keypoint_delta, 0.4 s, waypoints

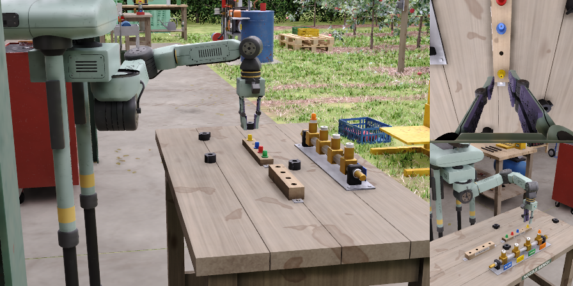R 112 440 1919, 0 100 0, -99 0 -16, 28. Base. Camera 518, 0 26 97, 100 1 0

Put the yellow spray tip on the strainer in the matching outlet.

R500532501501499499502500499 B500500500
